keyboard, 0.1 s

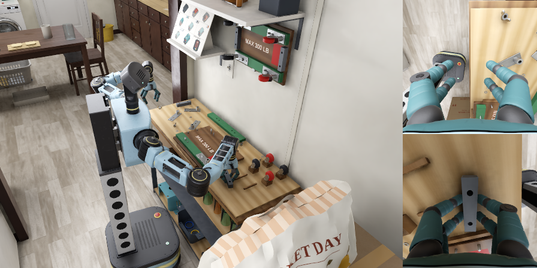R 145 1096 1202, 0 100 0, -98 0 -20, 17, tips 19 -17 131, 19 17 131, -19 17 131, -19 -17 131. L -322 968 1802, 0 100 -1, 87 0 49, 56, tips 19 36 131, 19 -36 131, -19 -36 131, -19 36 131. Base. Camera 1129, 0 57 82, 100 -1 0

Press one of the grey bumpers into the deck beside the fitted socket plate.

R> r5 w1 x16
